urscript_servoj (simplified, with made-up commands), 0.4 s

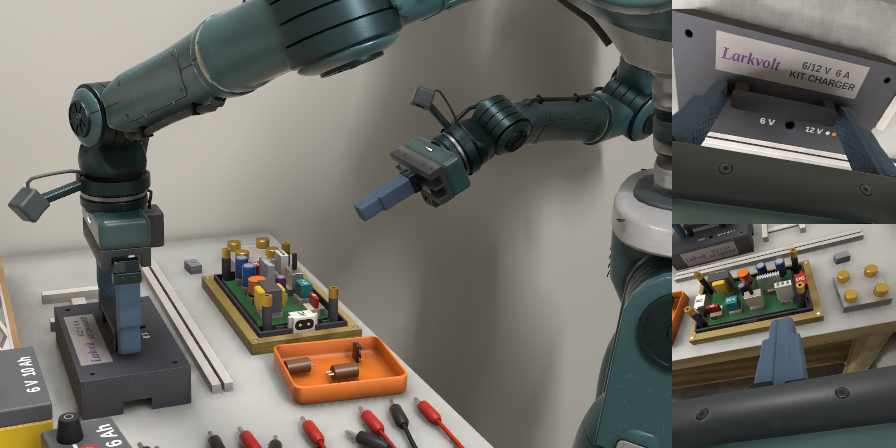R joints 7 30 -60 118 -9 -38 33, 362 27 99, 63 62 -46, 70 -71 1, 0. L joints 67 53 -92 75 -99 67 -111, 498 371 56, 1 0 -100, 70 -71 1, 98. Torso joints 508. Base. Camera -40 1138 451, 35 -89 -30, -93 -38 3
right: servoj([0.1218, 0.5261, -1.0475, 2.0659, -0.1538, -0.6556, 0.5762])
right: rq_move(255)
left: servoj([1.1737, 0.9246, -1.6064, 1.3081, -1.7215, 1.1632, -1.9456])
left: rq_move(28)
set_torso([0.508])
set_base([0.000, 0.000, 0.0000])

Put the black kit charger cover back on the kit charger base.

left: servoj([1.1728, 0.9244, -1.6065, 1.3072, -1.7221, 1.1614, -1.9458])
left: rq_move(84)
